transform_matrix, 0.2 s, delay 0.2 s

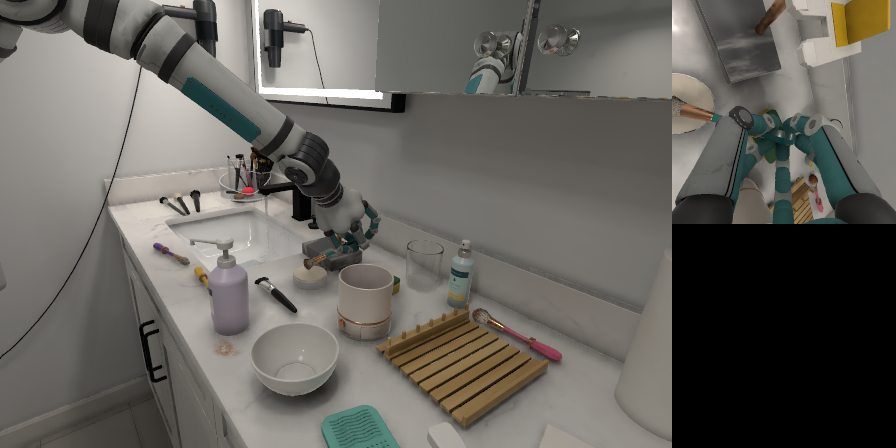R 552 -572 113, 59 -26 -76, -27 -96 12, 23, tips 0 -22 145, 13 -6 146, 12 17 144, -11 12 146, -20 -3 145. Base. Camera -173 -737 415, 90 27 -34, 29 -96 2
matrix: 0.763 -0.270 0.588 0.552 -0.134 -0.955 -0.265 -0.572 0.632 0.124 -0.765 0.113; gripper: 0.023; thumb: 0.000 -0.022 0.145; index: 0.013 -0.006 0.146; middle: 0.012 0.017 0.144; ring: -0.011 0.012 0.146; little: -0.020 -0.003 0.145
base: 0.000 0.000 0.000

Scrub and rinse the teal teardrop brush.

matrix: 0.763 -0.269 0.587 0.552 -0.133 -0.955 -0.264 -0.571 0.632 0.123 -0.765 0.113; gripper: 0.008; thumb: -0.001 -0.015 0.141; index: 0.003 0.008 0.138; middle: 0.005 0.011 0.140; ring: 0.006 0.005 0.137; little: -0.007 -0.012 0.140
